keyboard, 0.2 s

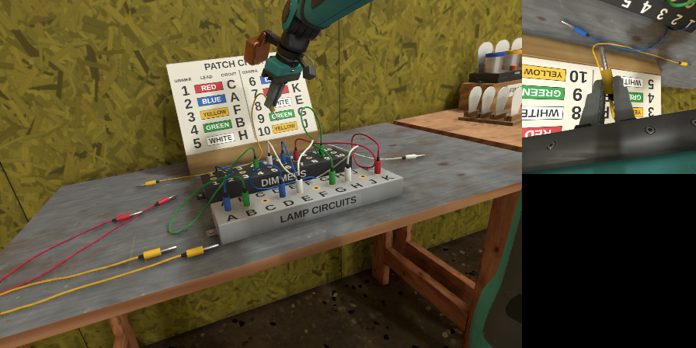R 16 107 811, -41 85 32, -64 -1 -77, 12. Camera 312, -4 36 93, 99 11 0

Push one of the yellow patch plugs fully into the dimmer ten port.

> d39 f1 w8 i2 q12 j5 x12
